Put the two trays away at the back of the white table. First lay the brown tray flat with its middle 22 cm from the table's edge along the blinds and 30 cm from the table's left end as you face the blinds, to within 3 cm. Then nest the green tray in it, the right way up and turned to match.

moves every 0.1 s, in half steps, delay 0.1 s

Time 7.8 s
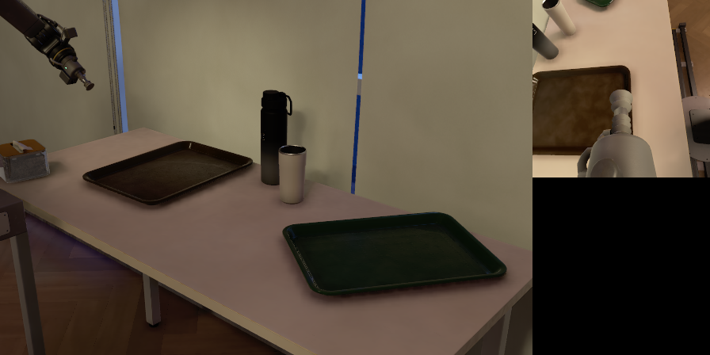C521 R385597652567557453446494416040e327523605

hold
R508504505
R518510515503500501500
R531522523509496504500
R542532530519494507500
R545536531527492509500
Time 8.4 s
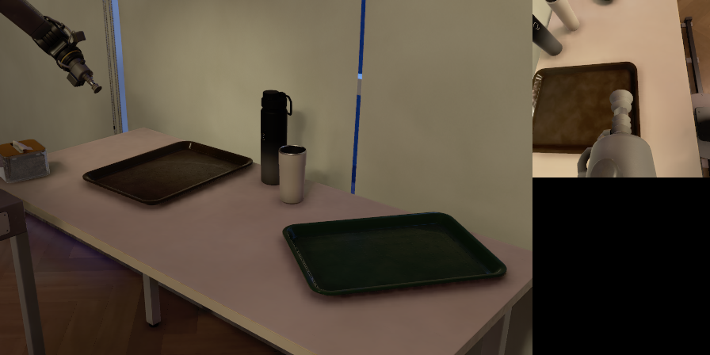C521 R391602657566563459448499414040e329525609

R541534529532490511500
R537534526533488512500
R535534526533488512500
R535536526532490511500
R535536526532490511500
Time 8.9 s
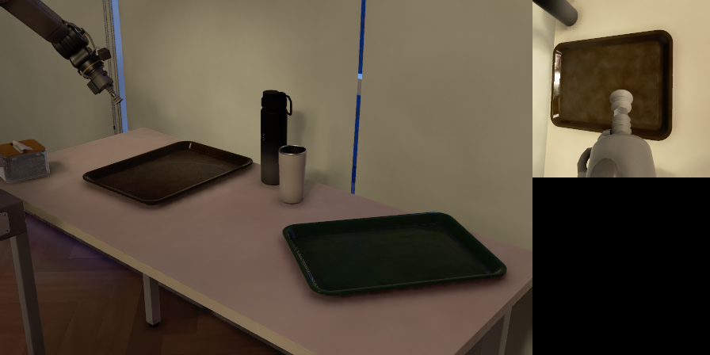C521 R402611665561578487456520413040e333525608

R536538525534488510500
R535538523534488510500
R534538524534488510500
R532538525532488511500
R531538523532490511500
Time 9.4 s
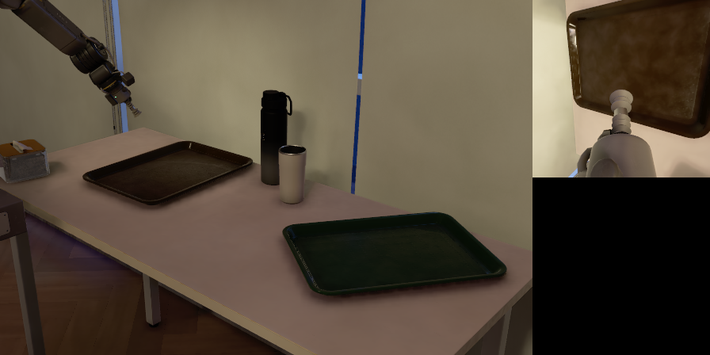C521 R412622671553583519462543418040e341527610

R534540524532490511500
R535542526530490510500
R537544526524492509500
R532540522516494507500
R524530516
